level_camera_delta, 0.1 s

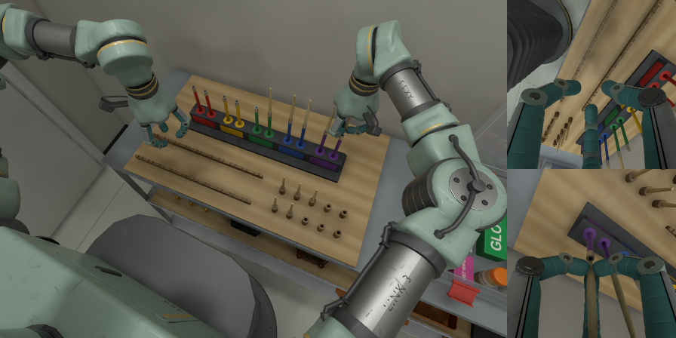R 204 573 404, -2 100 -3, -94 -1 33, 4, tips 0 -11 132, 9 5 131, -7 5 131. L -222 534 378, 0 100 0, -58 0 81, 30, tips 0 23 146, 20 -12 147, -20 -12 147. Base. Camera 1565, -3 89 46, 100 4 0

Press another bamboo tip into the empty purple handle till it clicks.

R501508499500500500496t500504497i496495497m504498497 L500500500500500500501i500500500m500501500 B500500500
